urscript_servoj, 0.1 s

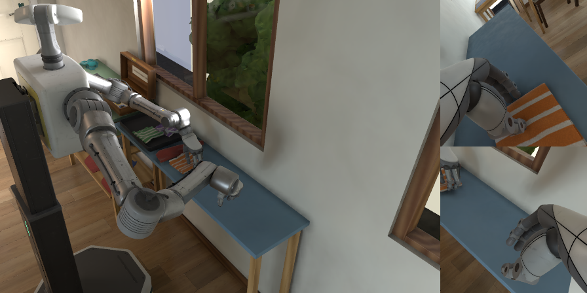R joints -20 75 -3 122 78 -40 7, 437 -455 142, -8 25 -97, 95 31 0, 30, tips 15 27 134, 26 74 136, 7 74 135, -11 43 71. L joints 49 24 -71 90 64 -48 -17, 556 -69 23, 0 1 -100, -7 100 1, 37, tips 14 -24 135, 26 -77 135, 7 -77 135, -11 -43 71. Torso joints 811. Base. Camera -286 -1313 1137, 52 64 -56, 79 -62 3
servoj([-0.3435, 1.3169, -0.0466, 2.1262, 1.3612, -0.7016, 0.1251]) # right
rq_move(181) # right
set_thumb([0.015, 0.027, 0.134]) # right
set_index([0.026, 0.074, 0.136]) # right
set_middle([0.007, 0.074, 0.135]) # right
set_ring([-0.011, 0.043, 0.071]) # right
servoj([0.8547, 0.4184, -1.2459, 1.5792, 1.1120, -0.8439, -0.2997]) # left
rq_move(164) # left
set_thumb([0.014, -0.024, 0.135]) # left
set_index([0.026, -0.077, 0.135]) # left
set_middle([0.007, -0.077, 0.135]) # left
set_ring([-0.011, -0.043, 0.071]) # left
set_torso([0.811])
set_base([0.000, 0.000, 0.0000])

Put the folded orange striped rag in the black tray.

servoj([-0.3426, 1.3167, -0.0472, 2.1254, 1.3621, -0.7018, 0.1243]) # right
set_middle([0.006, 0.074, 0.136]) # right
servoj([0.8470, 0.4106, -1.2505, 1.5600, 1.1108, -0.8312, -0.3138]) # left
set_index([0.025, -0.077, 0.135]) # left
set_base([0.000, 0.000, 0.0001])
